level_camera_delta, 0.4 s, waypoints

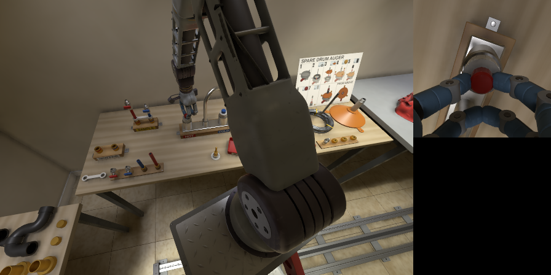R -90 580 581, 1 100 0, -52 0 85, 16, tips 19 -16 146, 18 16 146, -18 5 142, -18 -5 142. Base. Head -28 54. Camera 721, 0 81 59, 100 0 0

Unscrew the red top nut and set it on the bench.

R486498509500392501486t500529483i500458473m500471480r500529480 B500500500 E500500
